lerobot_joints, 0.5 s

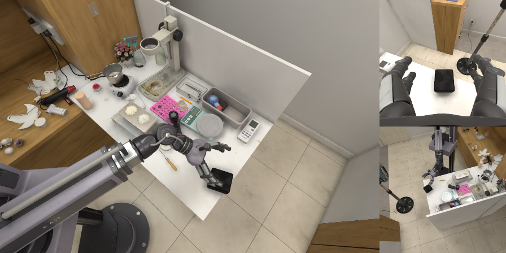R joints -31 3 23 -51 -60 158, 673 185 211, 78 -32 -55, -38 -92 0, 121, tips 18 -69 147, 18 68 147, -18 68 147, -18 -68 147. Torso joints 766. Camera 541 -26 886, 4 50 -87, 100 -8 0
{"j1.pos": -31.4, "j2.pos": 3.3, "j3.pos": 22.6, "j4.pos": -51.1, "j5.pos": -60.3, "j6.pos": 158.2, "grip.pos": 96, "thumb_x.pos": 18.4, "thumb_y.pos": -68.8, "thumb_z.pos": 146.9, "index_x.pos": 18.4, "index_y.pos": 68.4, "index_z.pos": 146.8, "middle_x.pos": -18.4, "middle_y.pos": 68.3, "middle_z.pos": 146.8, "ring_x.pos": -18.4, "ring_y.pos": -68.4, "ring_z.pos": 146.8, "t1.pos": 765.6}

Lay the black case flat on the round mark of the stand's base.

{"j1.pos": -31.4, "j2.pos": 3.4, "j3.pos": 22.7, "j4.pos": -50.9, "j5.pos": -60.3, "j6.pos": 158.1, "grip.pos": 96, "thumb_x.pos": 18.4, "thumb_y.pos": -68.8, "thumb_z.pos": 147.0, "index_x.pos": 18.4, "index_y.pos": 68.7, "index_z.pos": 146.7, "middle_x.pos": -18.4, "middle_y.pos": 68.7, "middle_z.pos": 146.7, "ring_x.pos": -18.4, "ring_y.pos": -68.7, "ring_z.pos": 146.7, "t1.pos": 707.6}
